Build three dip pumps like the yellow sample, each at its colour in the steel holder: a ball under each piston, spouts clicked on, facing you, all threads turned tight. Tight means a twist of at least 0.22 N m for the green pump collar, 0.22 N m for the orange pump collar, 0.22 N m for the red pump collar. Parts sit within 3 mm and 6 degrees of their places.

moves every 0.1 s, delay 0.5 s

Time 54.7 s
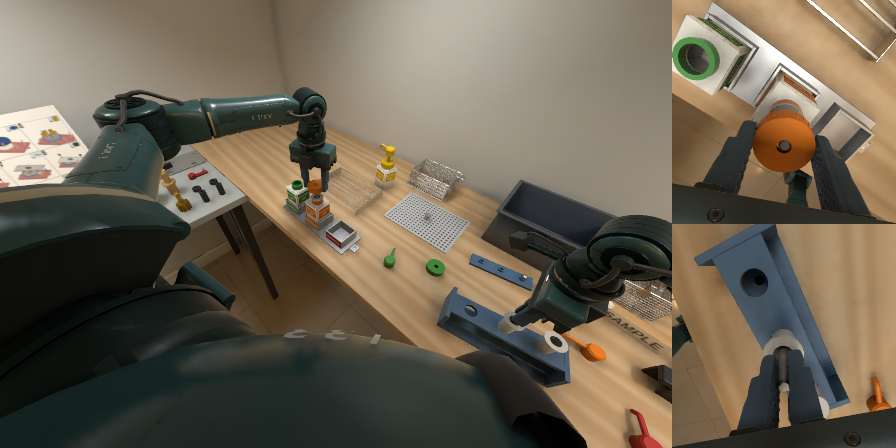C547 R584610289500600500571500570010e621534227 L484602379500600501591501460046e421541337

hold
hold
hold
R501485500500499500500 L500509500
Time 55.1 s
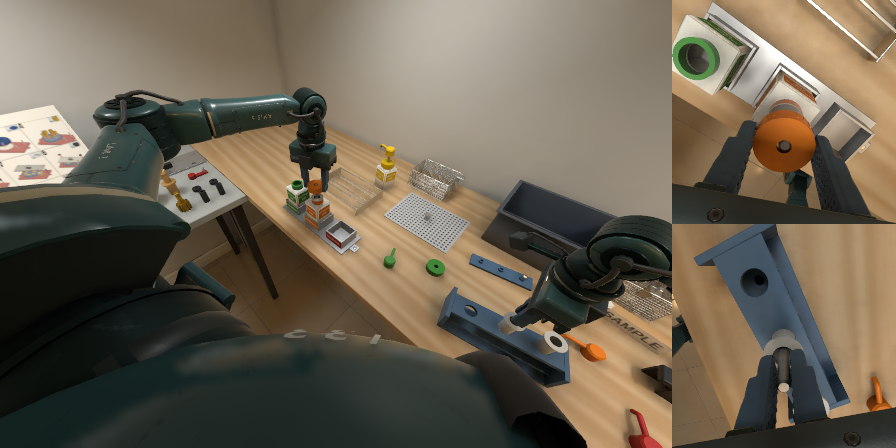C547 R584610289500600500571500570022e621534227 L484602379500600501591501460046e421541337

R503469502500497500500 L500518500
R507459507500491500500 L500522500
R512459512500484500509 L500520500500503500500
R517475516500477500500 L500512500500521500500
R521495520500472500500 L500505500500541500500
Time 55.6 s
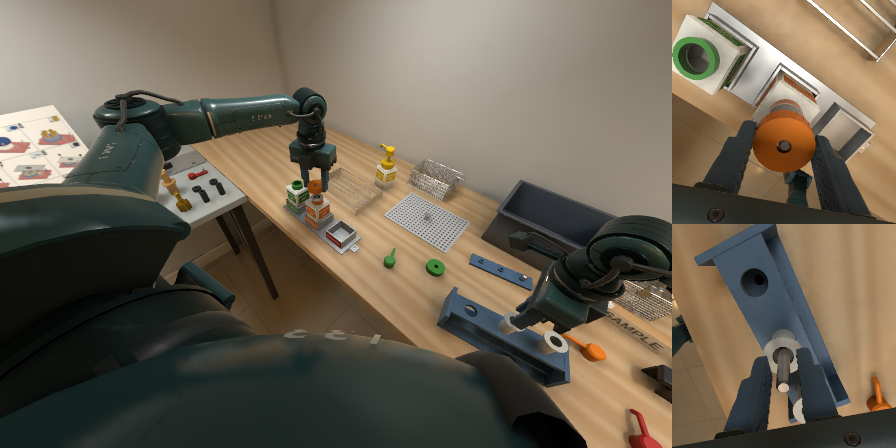C547 R584608289500600500571500570023e621533226 L484603379500600501591501460046e421542337

R525514525500468500500 L499504501500550500500
R527526527500466500500e495513518 L499504501500552500500e499498499
R529532528500464499500e494515520 L499504501500553500500e499497500
R529533528501463499500e492517522 L499504501500552500500
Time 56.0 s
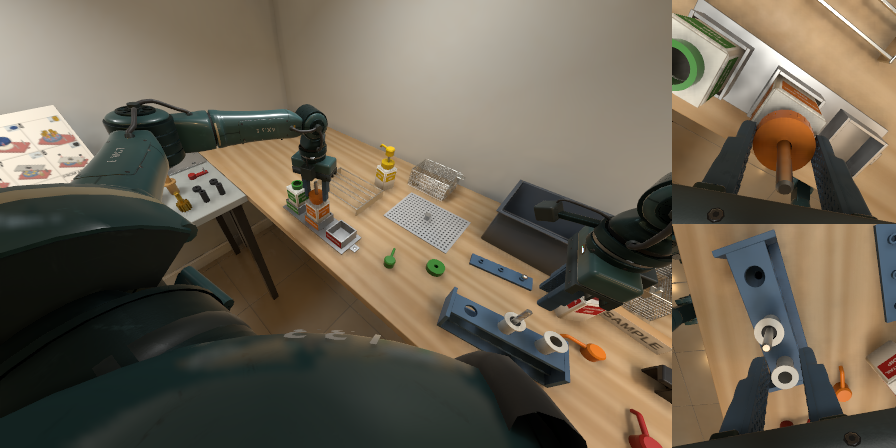C547 R589592294499600500553500585031e620527226 L484610379499600501585501448047e422544338

R528535528500463499500e490522523 L499504501500552500500
R529536528500464499500e487523525 L499504501500553500500
R529537528501464500500 L499504501500553500500
R527536527501465500500 L499504500500552500500
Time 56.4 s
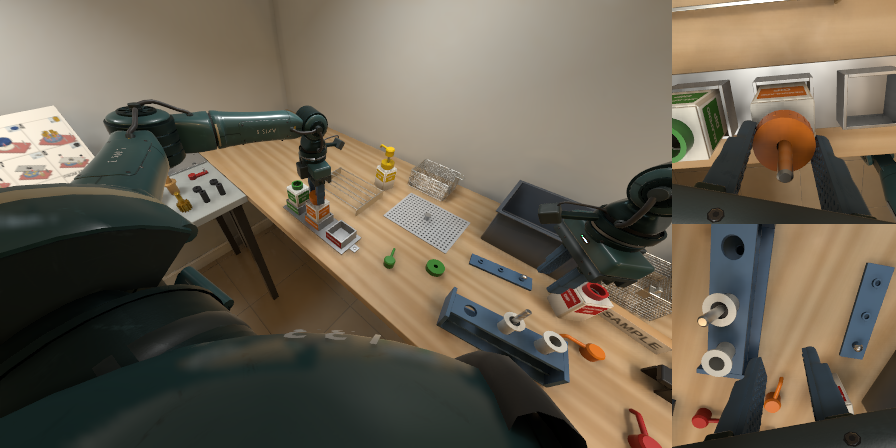C547 R601602305499600499506501600032e618533233 L484611379499600501525501403046e422544338

R521530523501472499500 L499504500500552500500
R515522516501481499500 L499504500500552500500e500498500
R508511508501490499500 L499504500501552500500e500498500
L499504500501552500500e501499501
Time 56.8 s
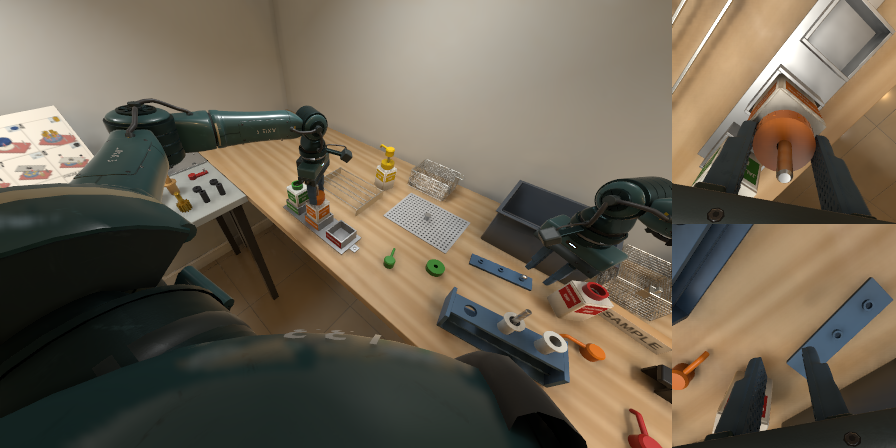C547 R614617316499600499452501588032e613542244 L484610379500600501449501414046e422544338

L499504500500553500500
L499504500500553500500
L499504500500552500500
L499504500500549500511
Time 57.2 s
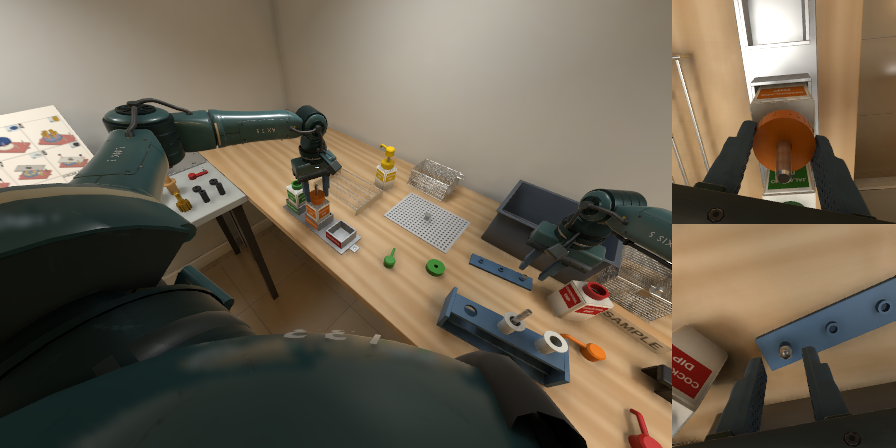C547 R620627323499600499428500570032e606550253 L484611379500600501403500475046e422544337

L499504500500531500500
hold
hold
hold
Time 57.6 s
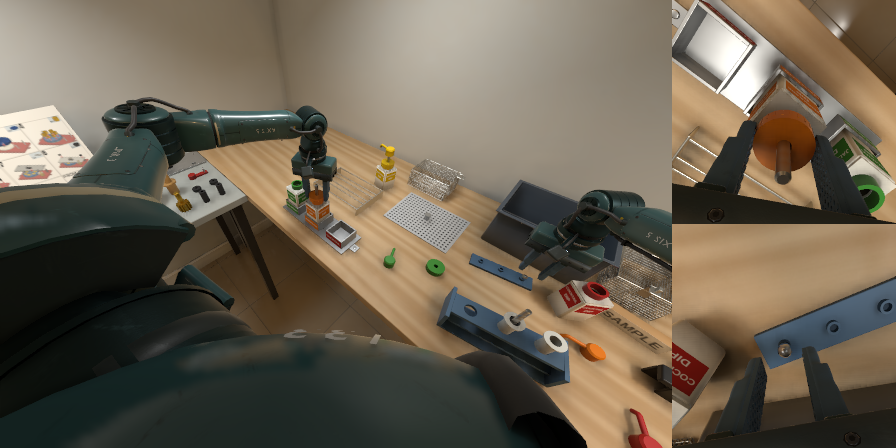C547 R620627323500600499428500569032e606550252 L484611379500600501414499551046e422544338

hold
hold
R501509501500503500500 L500500500500477500500
R501516501499507500500 L500500500500454500500
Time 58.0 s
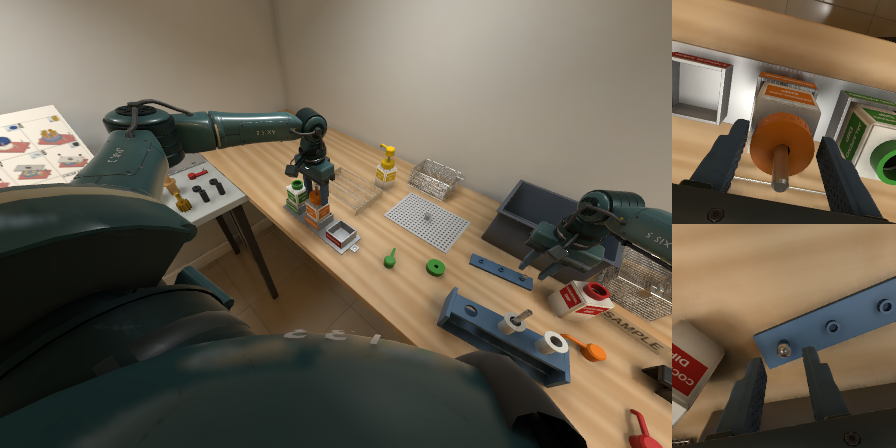C547 R620627323500600499428500569032e606550252 L484612379500600501431499572057e422544337

R500517501 L500500500499446500500e500497500
R500514501500502500500 L499500500499446500500
R500509500 L500500500500445500500
L500500500500445500500
L500500500500446500500
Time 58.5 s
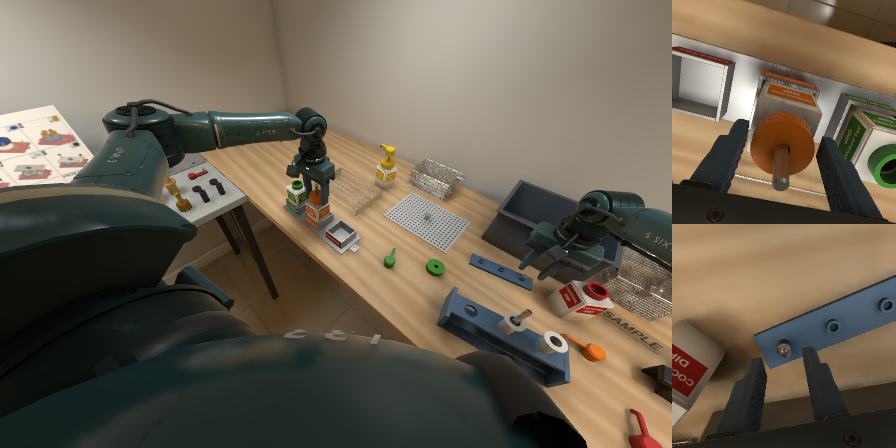C547 R621629323500600499430501572032e604552254 L484612379500600501416499554057e422544337

L500500500500446500500
L500500500500445500500
L500500500499446500500
L500500500500446500500e500498500
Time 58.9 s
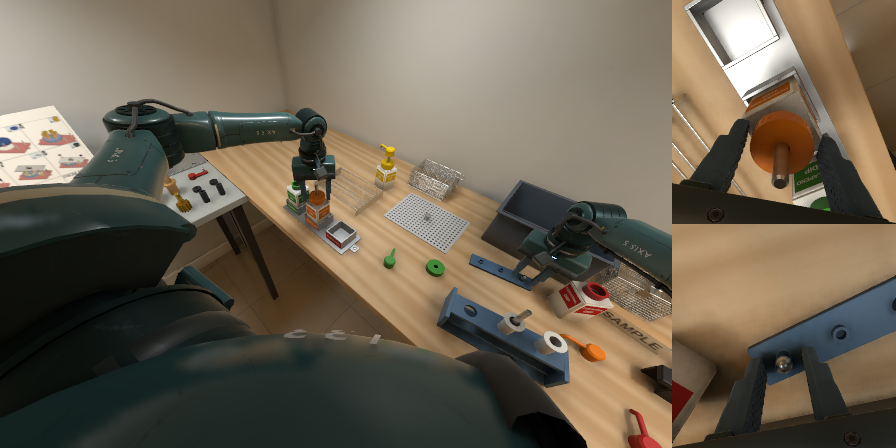C547 R621634323500600499433501574032e603555255 L484612379500600501403500474057e422544337

L500500500500445500500
L500500500500445500500
L499500500500446500500
L500500500500446500500
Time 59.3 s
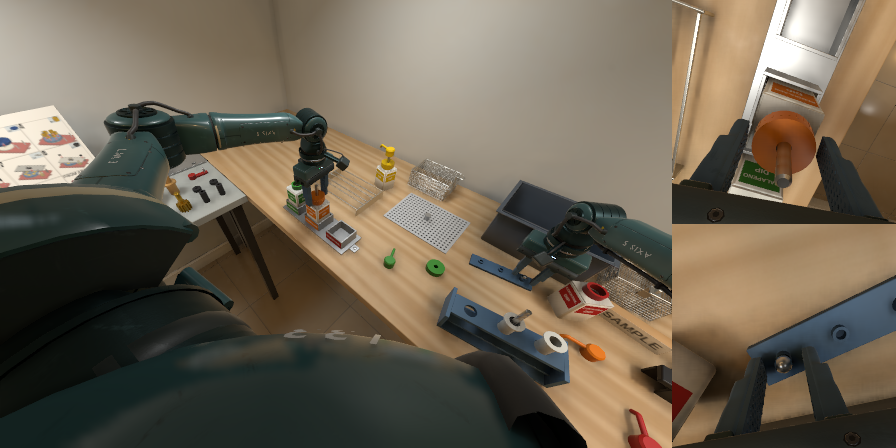C547 R621634323500600499433501574032e603555255 L484612379499600501453501412057e422545337

L500500500500445500500
L500500500500445500500e500499500
L500500500500445500500
L500500500500446500500
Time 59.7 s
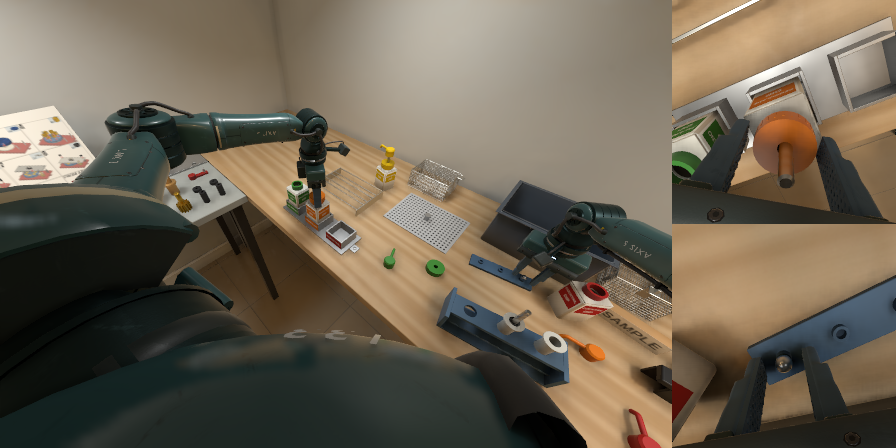C547 R621635323500600499433501574032e603555255 L484612379499600501533501406057e422545337

L500501500500445500500
L500500500500446500500e501498501
L500500500500445500500
L500499500500445500500
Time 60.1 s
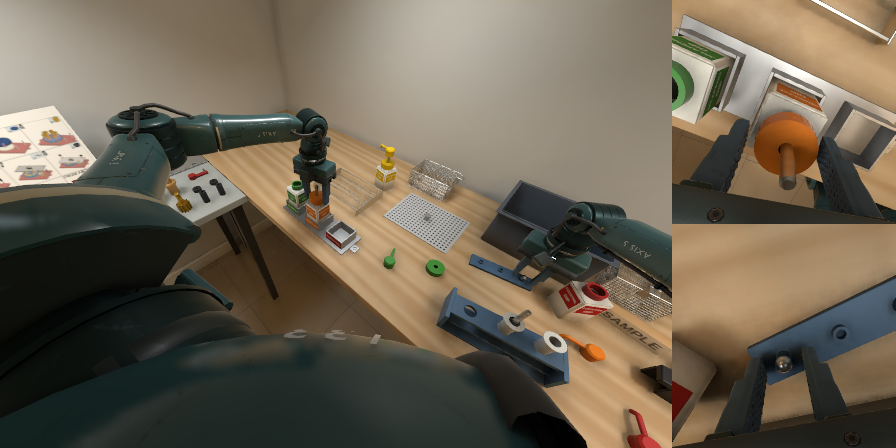C547 R621635323500600499433501574032e603555255 L484612379499600501592501461057e422545337

L500500500500445500500
L500500500500446500500
L500500500500446500500
L500500500500445500500
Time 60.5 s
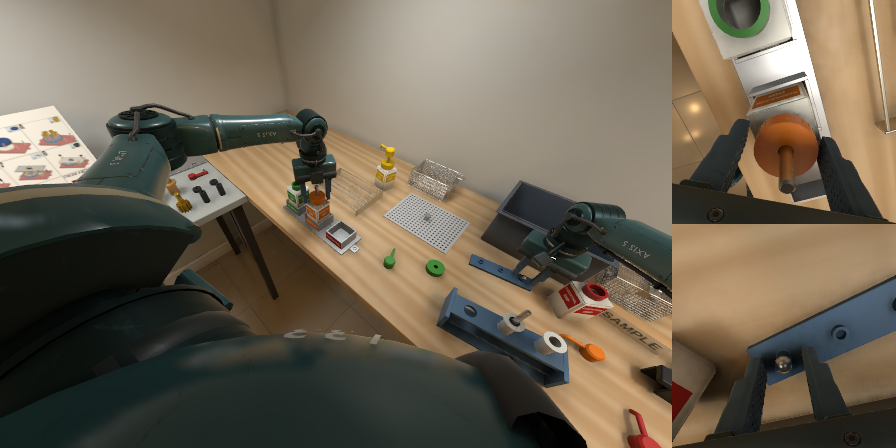C547 R621634323500600499433501574032e603555254 L484612379499600501591500541057e422545337

L500500500500449499500e501498501
L500500500500468499500
hold
hold
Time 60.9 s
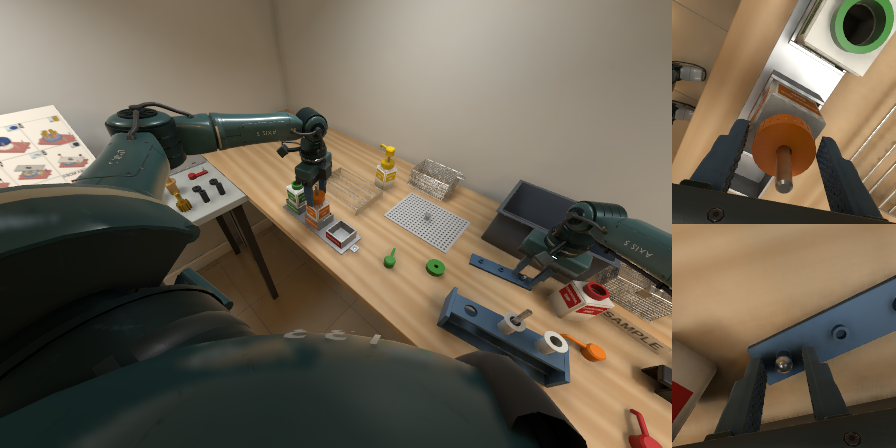C547 R621634323500600499433501574032e603555254 L484611379499600501531499595057e422545337

L500500500500500500484
hold
hold
hold
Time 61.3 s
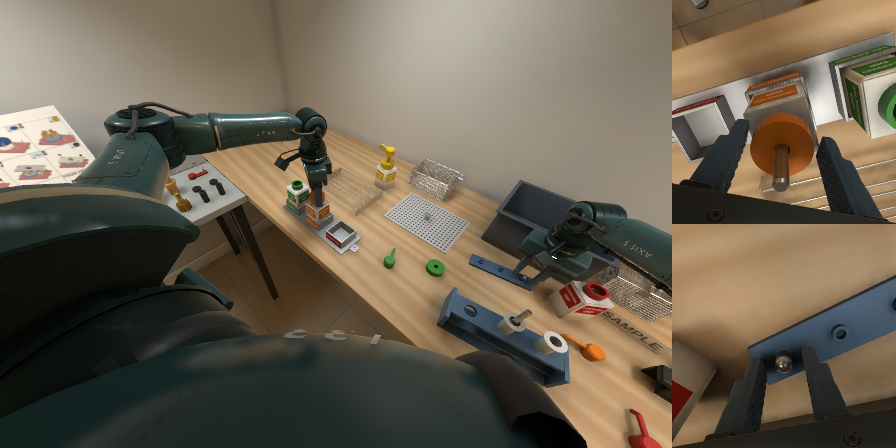C547 R621634323500600499433501574032e603555255 L484612379500600501472499596057e422545337

hold
hold
R500500500500500500480
hold
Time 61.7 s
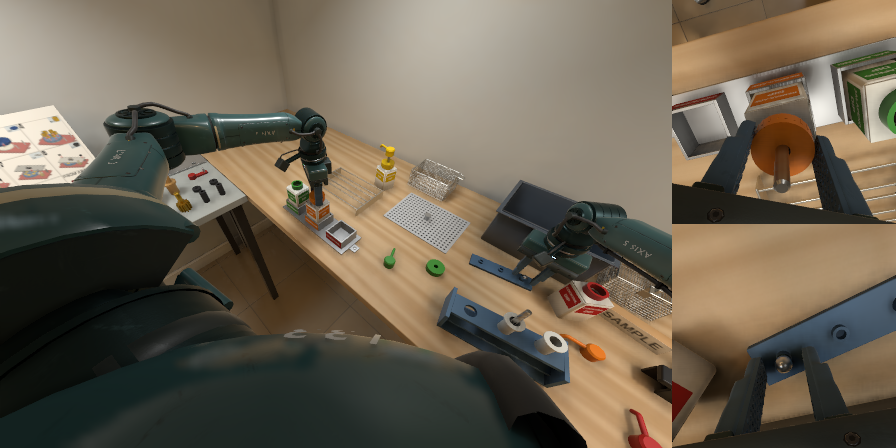C547 R621634323500600499433501574032e603555255 L484612379500600501472499596046e422545337

hold
hold
hold
hold
hold
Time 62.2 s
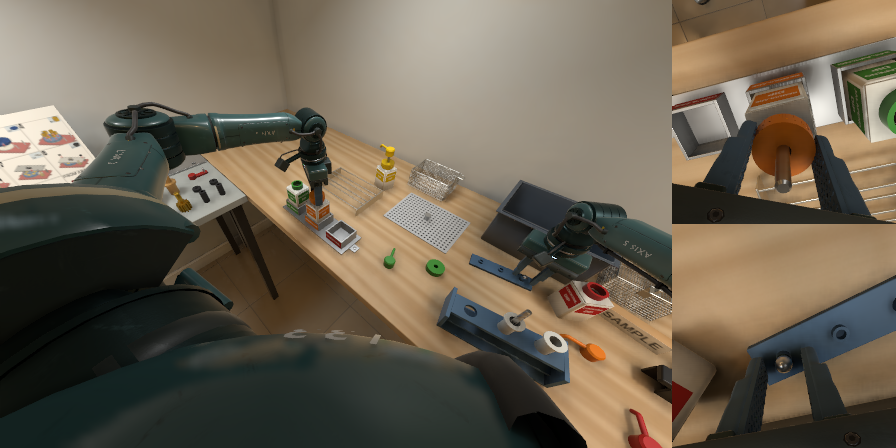C547 R621634323500600499433501574021e603555255 L484612379500600501472499596046e422545337

hold
R497489494 L500500500500523500500
R493477486 L500500500500546500500
R488468477 L500501500500554501500
R484466469 L500501500500554501500
R481469463 L499500500500554500500
R479475459 L499500500500555500500e501497501
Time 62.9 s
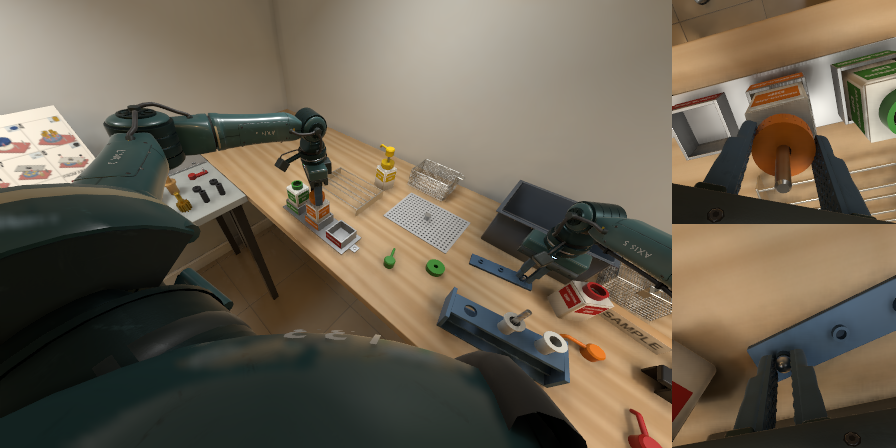C547 R620634323500600499433501574013e605553253 L484612379500600501477499597046e422545337

R477481457 L500500500500555500500
R477485455 L500500500500555501500
R477488455 L499500499501554501500
R478489458e508491467 L499500499500554500500
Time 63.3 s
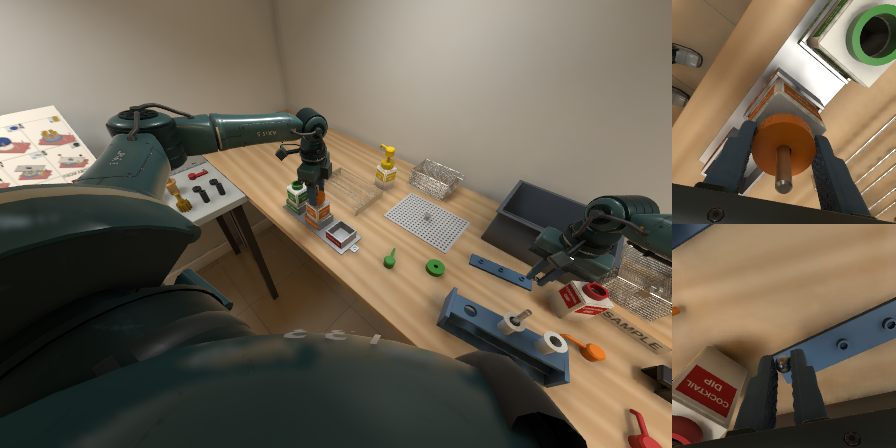C547 R615620312500600499433501574013e617542237 L484612379500600501554499584046e422546337

R482492467e505492475 L499501500500555500500
R488495477 L499501500500555501500
R494498488 L499501500500555501500
L499501500500554501500
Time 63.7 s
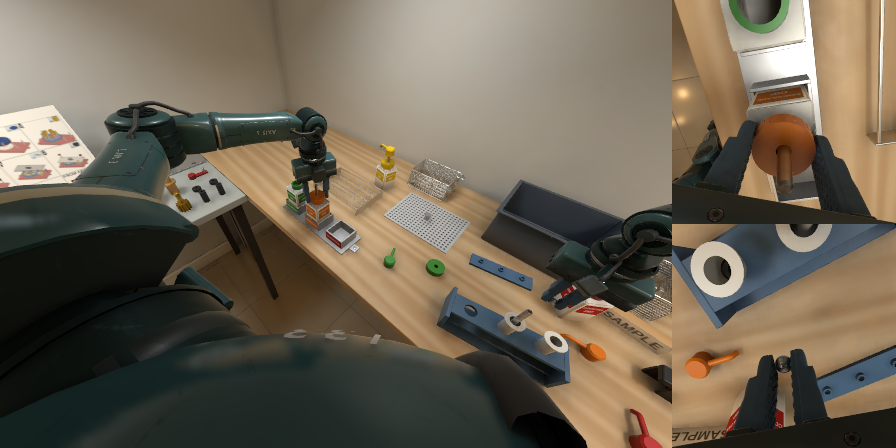C547 R605611293500600500433501574013e623537220 L484612379500600501599500516046e422545337

R499499501499500500500 L499501500501554501500e500498500
L498501500501555500500
R500500500 L498501501500555500500
L499501501500554501500
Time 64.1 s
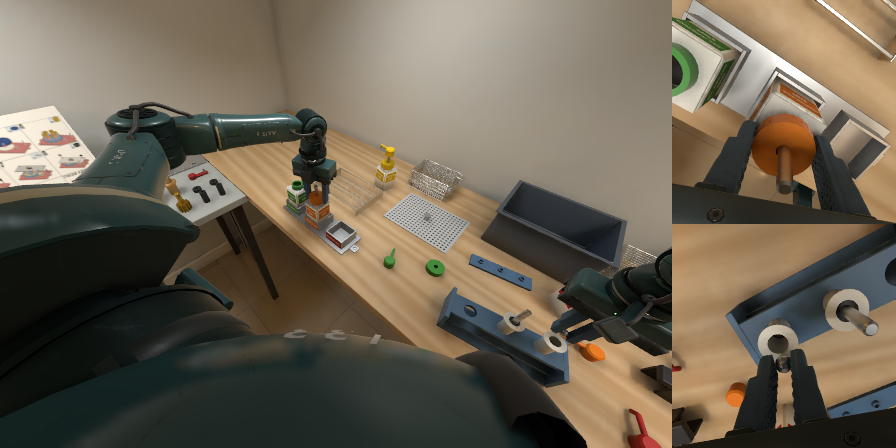C547 R598609280500600499433501574013e624535212 L484612379500600501579500438046e422545337

L499501501501554501500
L499501501501555500500e501497501
L499501501501555500500
L499501501501555500500
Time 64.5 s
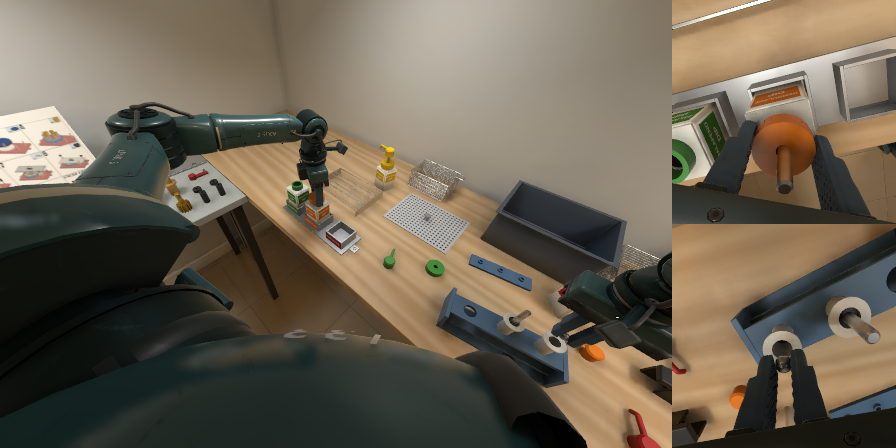C547 R598609280500600499433501574013e624535213 L484612379500600501508501400046e422545337

L499501501501555500500
L499501501501554500500
L499501501501554500500
L500501501501555500500e501496501
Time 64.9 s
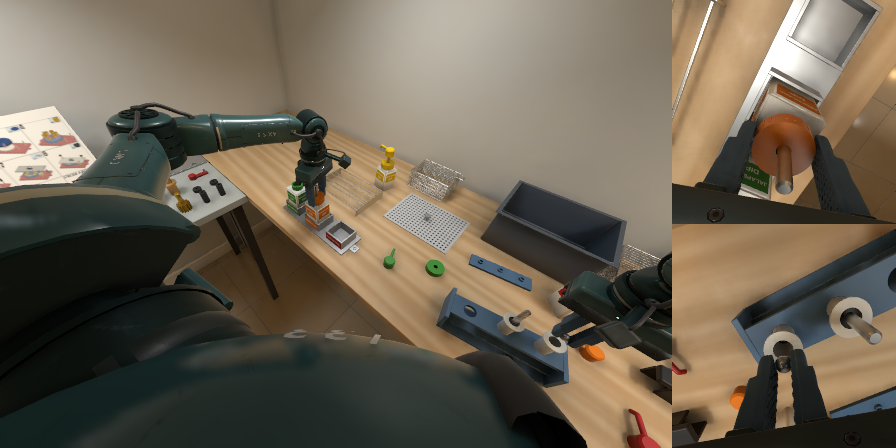C547 R598609280500600499433501574013e624535213 L484612379500600501432500427046e422545337

L500501501500555500500
L500501501500551500511
L500501501501532500500
hold
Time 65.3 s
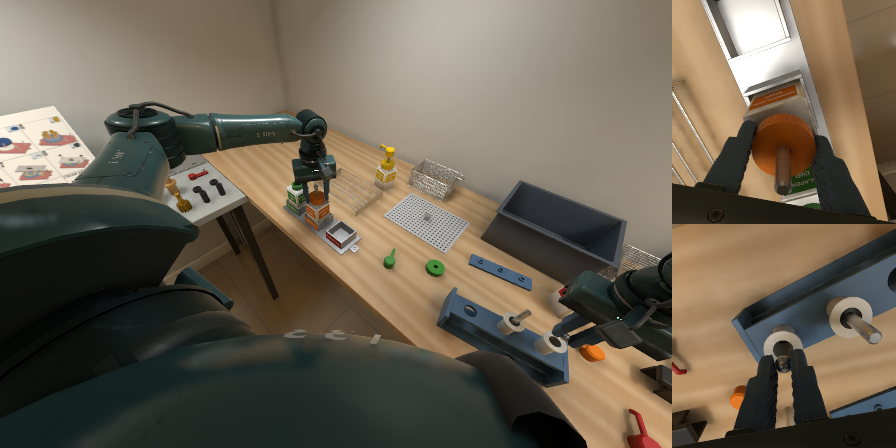C547 R598609280500600499433501574013e624535213 L484612379500600501400500501046e422545337

L500499499500502500500
hold
L500500500
hold
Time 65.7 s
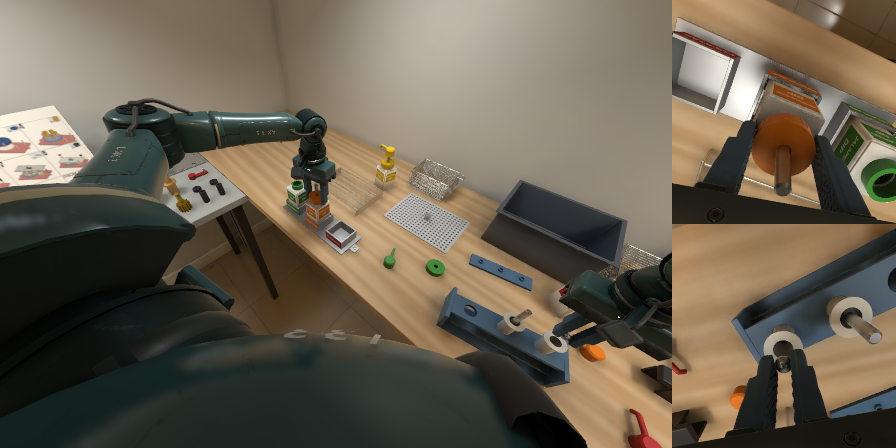C547 R598608280500600499433501574013e624535212 L484612379500600501428500569055e422544337

hold
R500505500 L501500500500477500500
R500510499 L501500500500455500500
R500512499 L500500500499447500500
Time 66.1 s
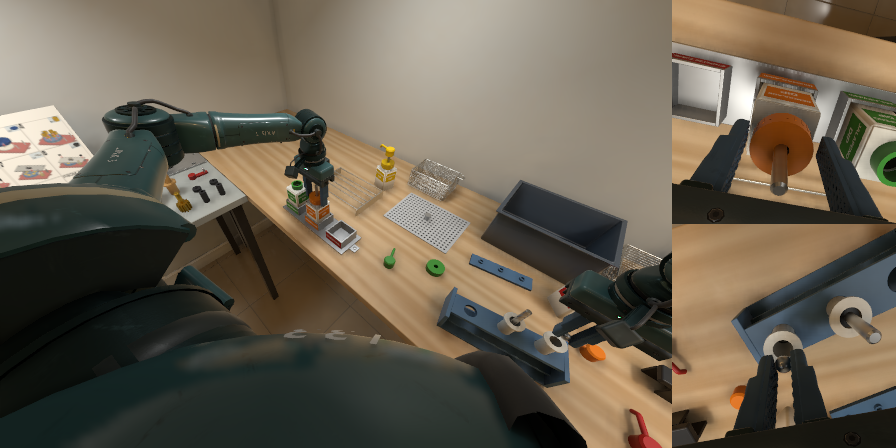C547 R598608280500600499433501574013e624535212 L484612379500600501431499573057e422544337

R500510500500500500511 L500500500499447500500
R500506500 L500500500500447500500
L500500500500446500500
L499500500500447500500e501497501
L499500500500447500500
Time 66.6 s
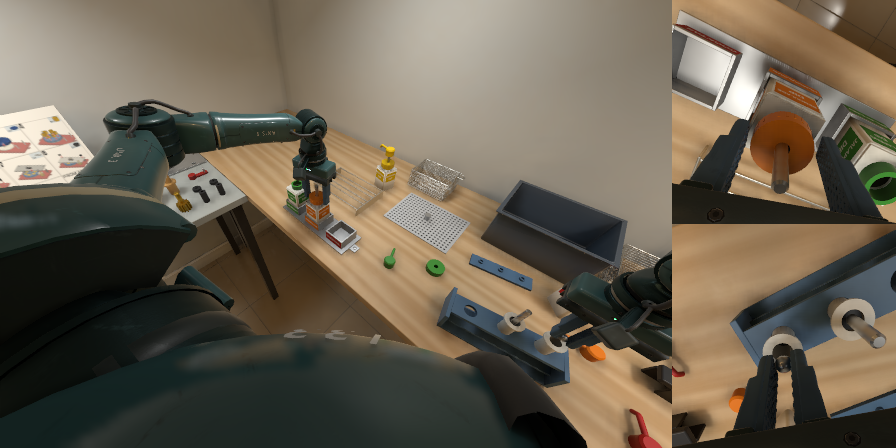C547 R598611280500600499433501574013e624537213 L484612379500600501407499537057e422544337

R500500500 L501500500500447500500
L500500500500447500500
L500500500500447500500
L500500500500446500500
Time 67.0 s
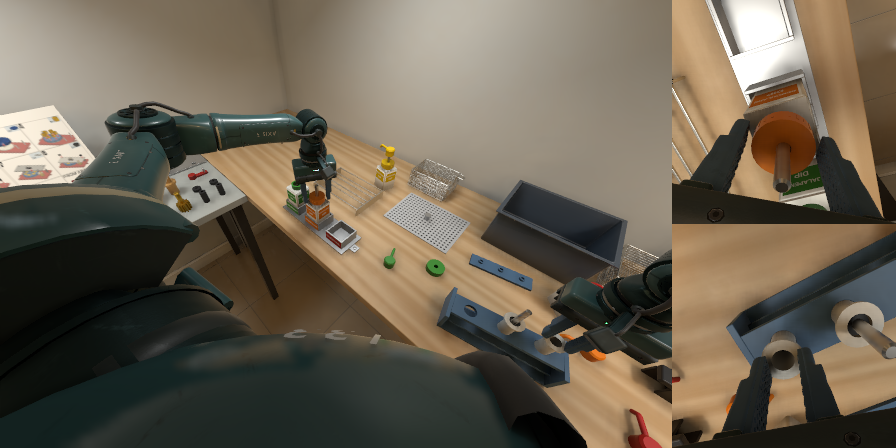C547 R598613280500600499433501574024e624537213 L484612379500600501409500458057e422544337

L500500500500446500500
L500500500500447500500
L500500500500447500500e500497500
L500500500500446500500
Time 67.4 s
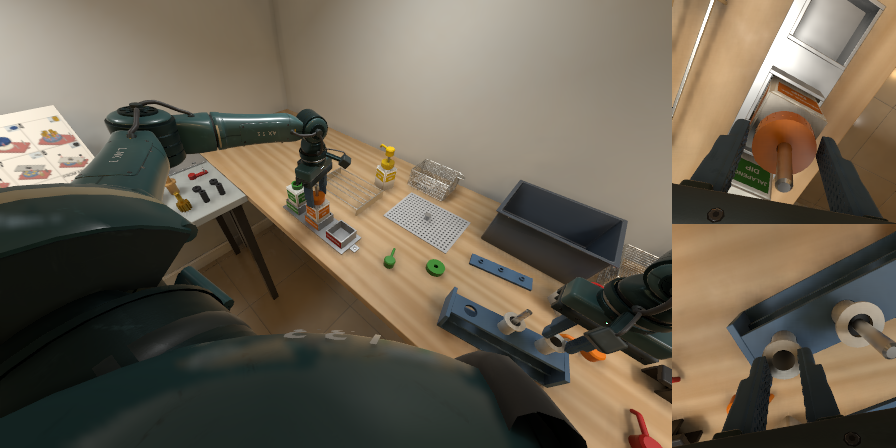C547 R598613280500600499433501574024e624537213 L484612379499600501468501405057e422545337

L500500500500447500500
L500500500500447500500
L499500500500447500500
L499500500500446500500
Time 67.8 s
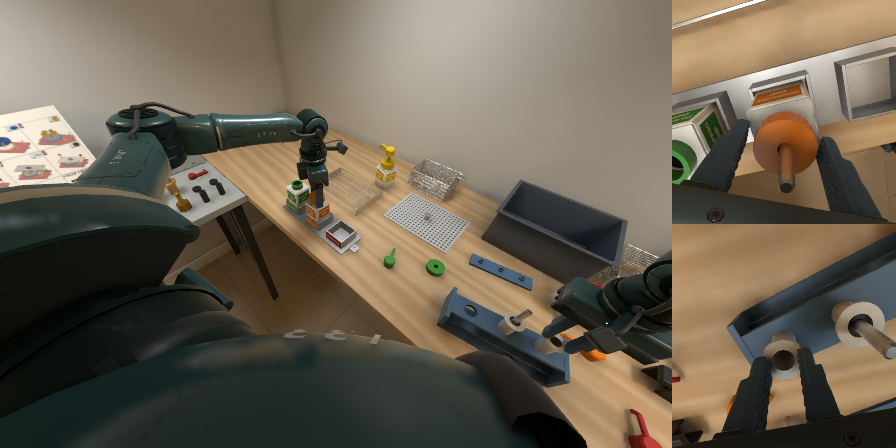C547 R598613280500600499433501574024e624537213 L484612379499600501546501411057e423545337

L500500500500447500500
L501500500500447500500e500498500
L501500500500446500500
L500500500500446500500
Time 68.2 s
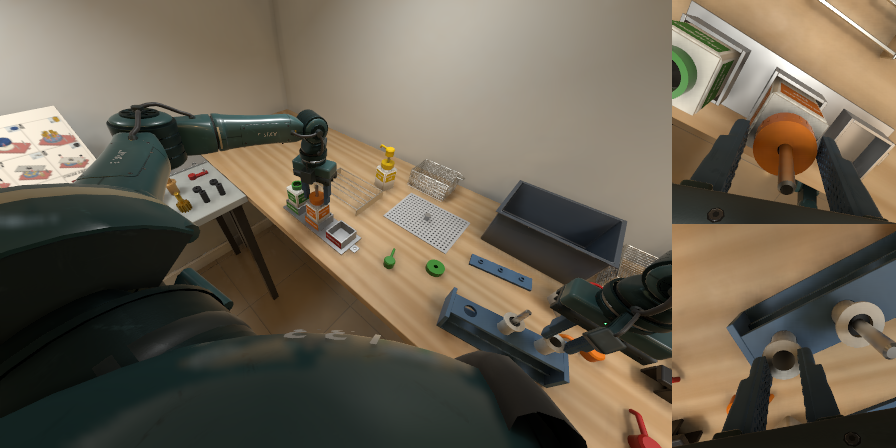C547 R598613280500600498433501574024e624538213 L484613379499600501596501472057e422545337

L499500500500447500500
L500500500500450500500
L500500500500469500500
L500500500500490500500
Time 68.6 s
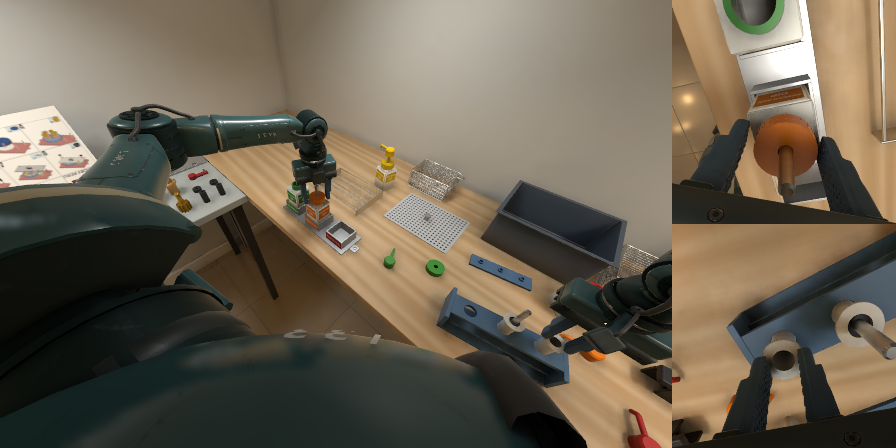C547 R598613280500600498433501574024e624538213 L484613379499600501586500550057e423545337

hold
L500500500500500499484
hold
hold
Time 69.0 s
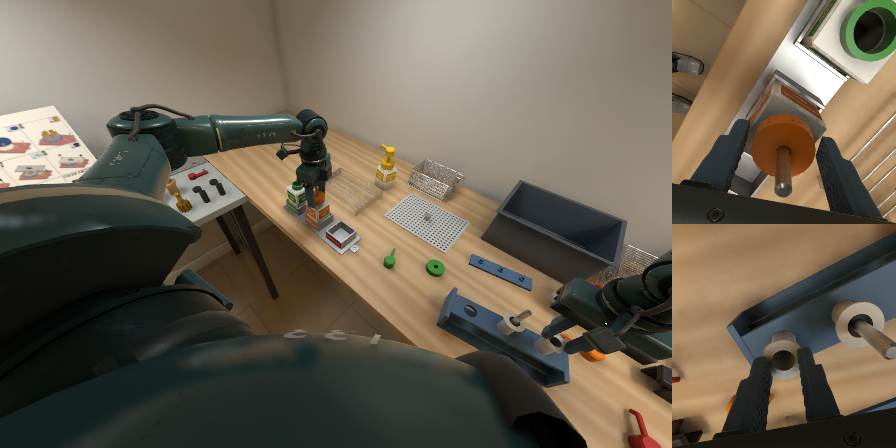C547 R598613280500600499433501574024e624538213 L484613379499600501529499596057e422546337

hold
hold
hold
R505493490500505500500 L500500500500522500500
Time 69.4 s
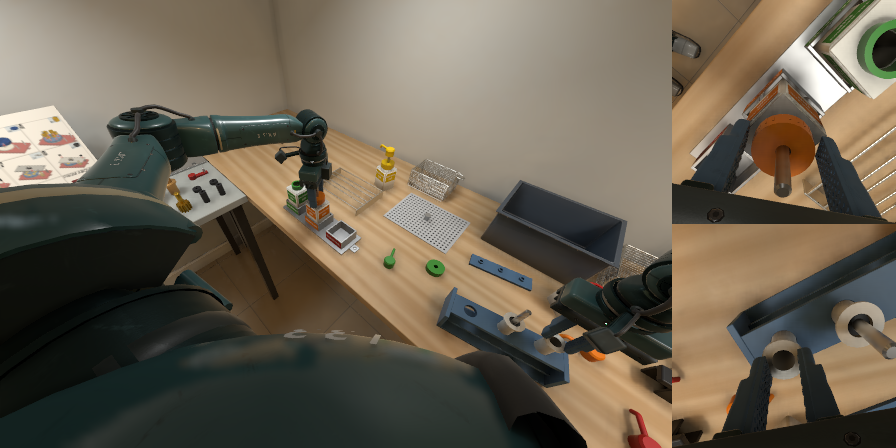C547 R598613280500600499433501574024e624538213 L484613379500600501525499597047e422546337

R511488478500511500504 L500500500500544500500e503497502
R518491464500517500500 L500500500500552501500
R524497453500523500500 L500500500500552501500
R527502447500526500500 L499500499500552500500
R527505446500526500500 L499500499500553500500
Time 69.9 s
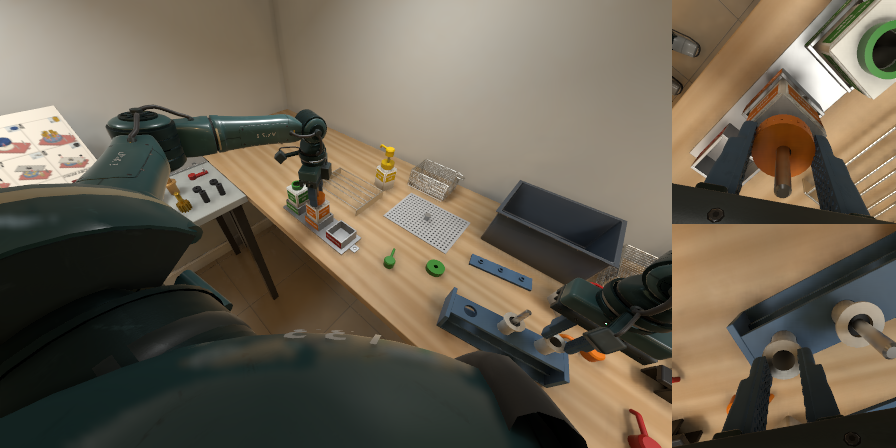C547 R598613279500600498433501575024e625537211 L484613379500600501530499596045e422546337

R527505447500526500500 L499500499500552500500
R528504447500526500500 L499500499500552501500
R528503447500526500500 L499500499500552501500e500497500
R528502446500526500500 L499500500500553501500
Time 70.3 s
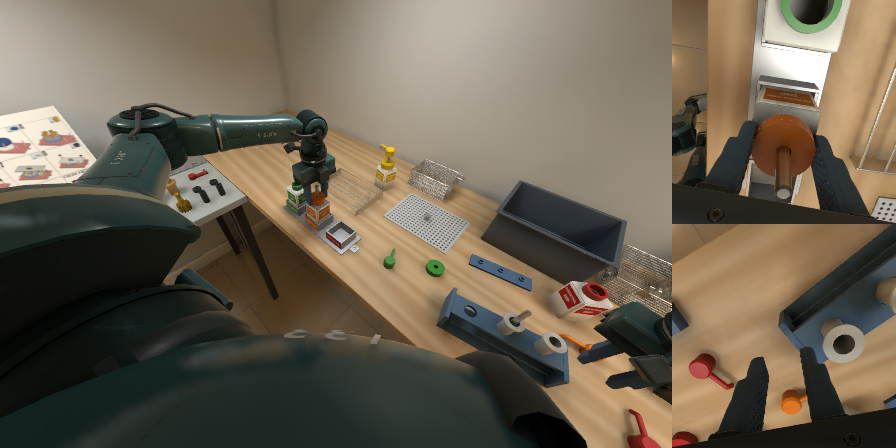C547 R607610262500600499458501591028e624538188 L484613379500600501588500547045e422546337

R527501447500526500500e468509457 L499500500500552501500
R526500449499525500500e469509462 L499500500500552501500
R521500459499520500500e476506474 L499500500500552501500
R515500471500514499500e483503484 L498500500500553500500
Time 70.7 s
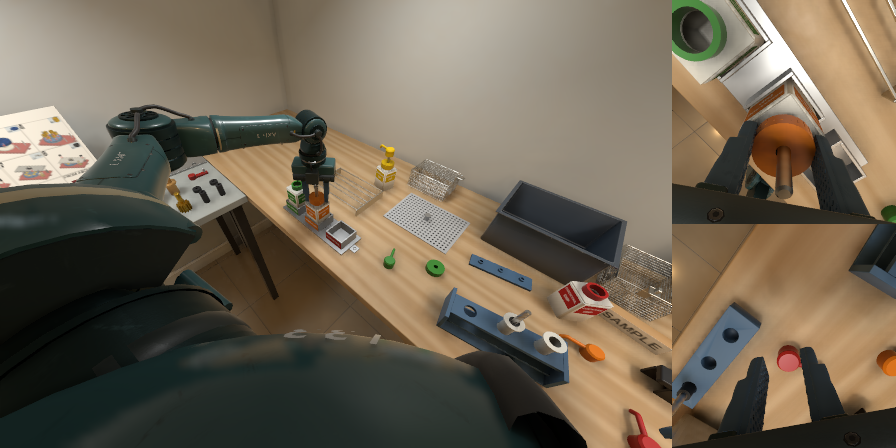C547 R619612238500600499497501600028e614541162 L484613379500600501595500470045e422546337

R508500485500507499500e492501493 L498500501500553500500
Re498502499 L499500501501552501500
L499501501501552501500
L499501501501552501500
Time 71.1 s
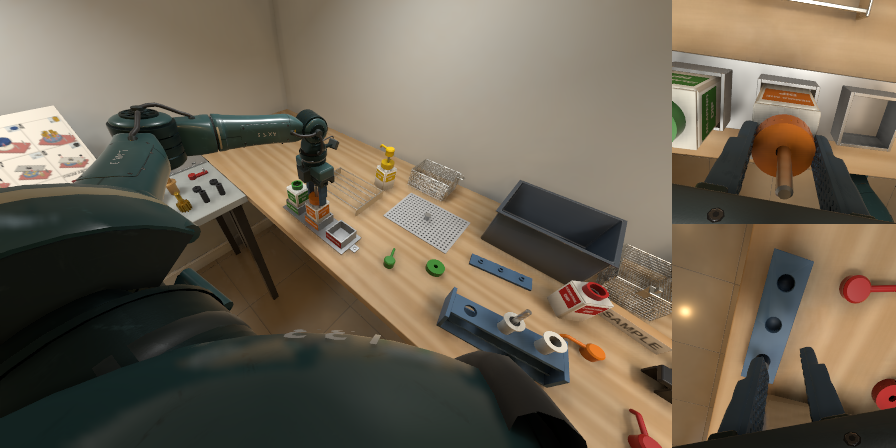C547 R631612215499600499535501594028e601544146 L484613379500600501546501411045e422545337

L499500501501552500500e501497501
L499500501501553500500
L499500501500553501500
L499500500500554501500
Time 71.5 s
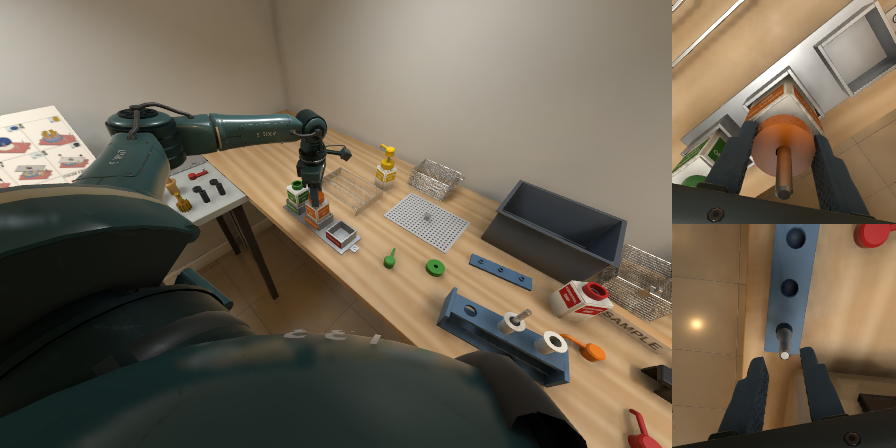C547 R634612209500600499543501590028e599545144 L484613379500600501469501405045e422545337

L499500499500554500500
L499500498500550501500
L499501498500532501500
L498501499499513501500
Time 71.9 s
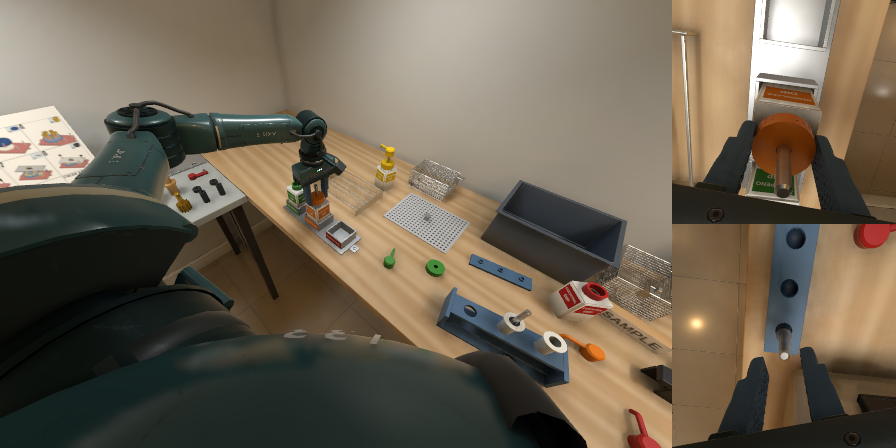C547 R633612209500600499543501590028e599545144 L484613379500600502411501454047e422545337

hold
hold
L498501500500512501500
L498501500500525501500
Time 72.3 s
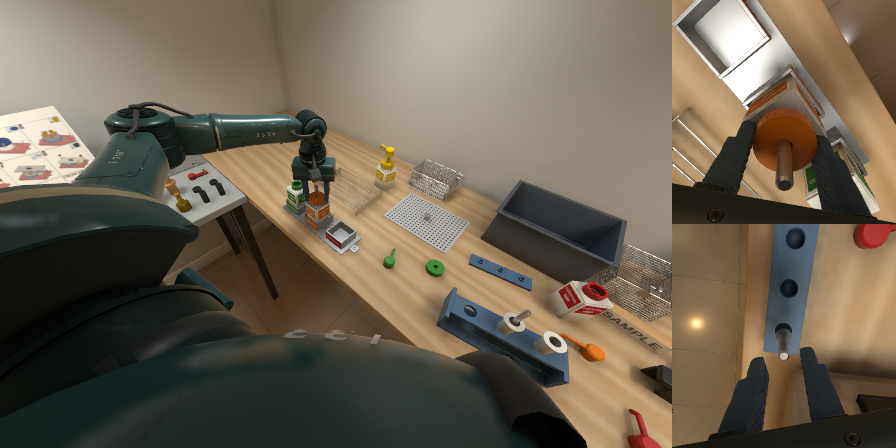C547 R633612209500600499543501590028e599545144 L484613379500600502403500525046e422545337

L498501499500530501500e500498500
L498501500500529501500
R500500500 L498501500500519501500
hold
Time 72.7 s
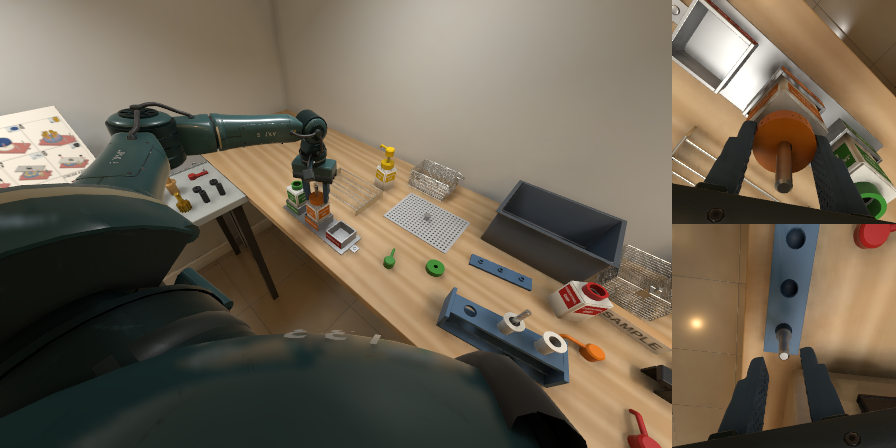C547 R633612209500600499543501590028e599545144 L484613379500600501405500533046e422545337

L498501500500502500500
hold
hold
L498501500500501501511
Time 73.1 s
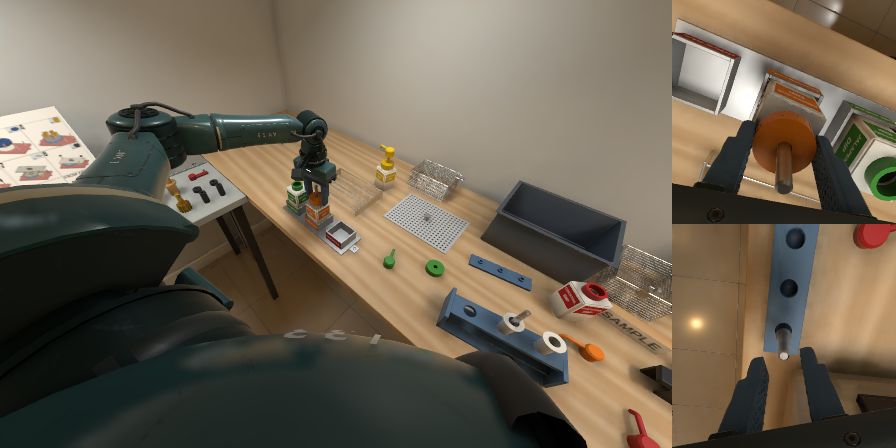C547 R633612209500600499543501590028e599545144 L484613379500600501425500566047e423545337

hold
hold
hold
hold
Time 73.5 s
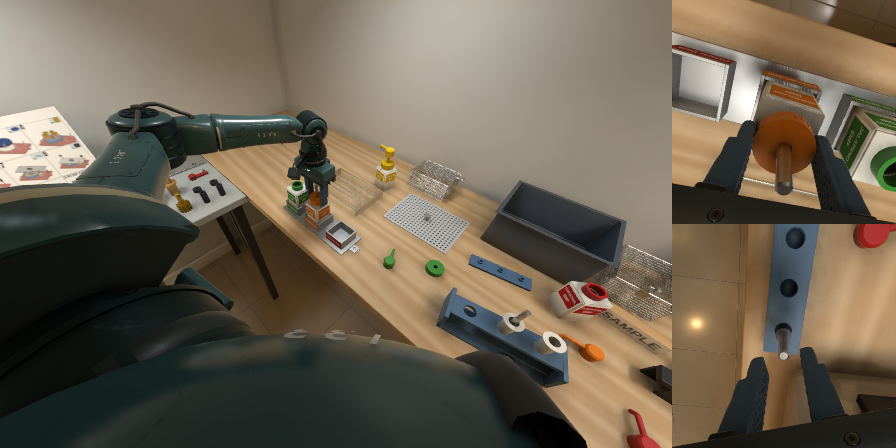C547 R634612209500600499543501590028e599545144 L484613379500600501427500568046e422545337

hold
R500512500 L500484500
R500524500 L501468499500500500497
R500526500 L505460496500499500500
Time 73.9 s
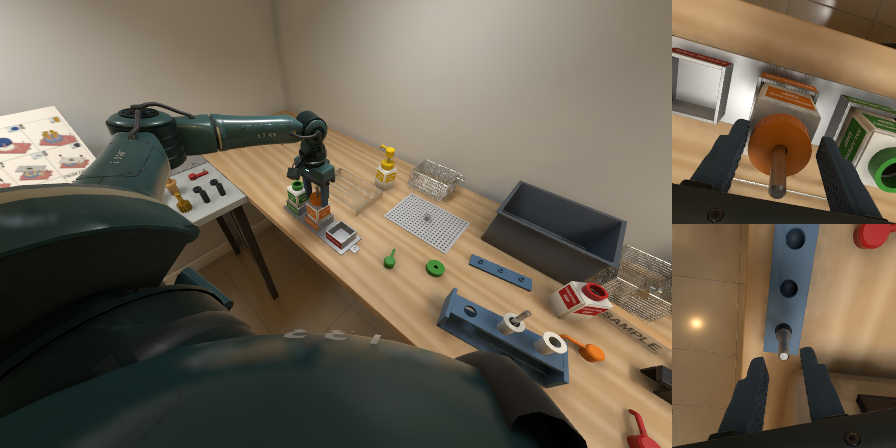C547 R634612209500600499543501590028e599545144 L484613379499600501428499569057e422545337

R500521500 L511462490500497500500
R500512500e502499501 L522475480500494500500e508489503
R500504500e501503502 L534491470499492500500
L541500464499490500500
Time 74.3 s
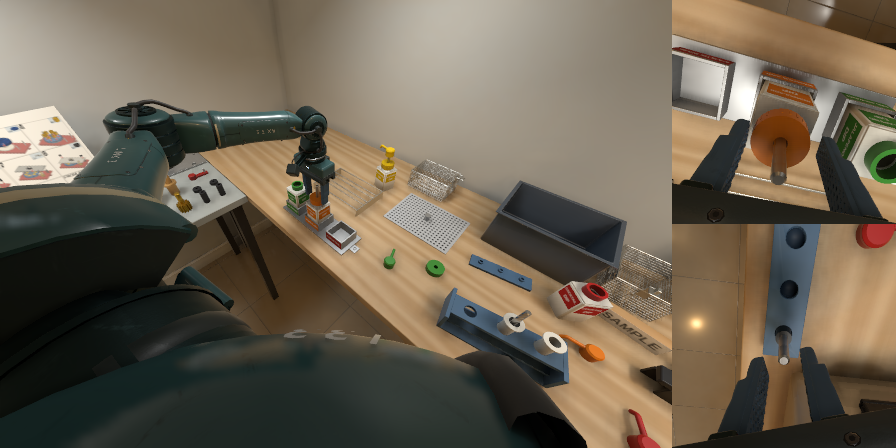C547 R634618209500600499543501590028e600544145 L484607379500600501428499569054e422543337

L543503462500489500500
L543504462500489500500
L542504463500490500500
L543504462499490500500
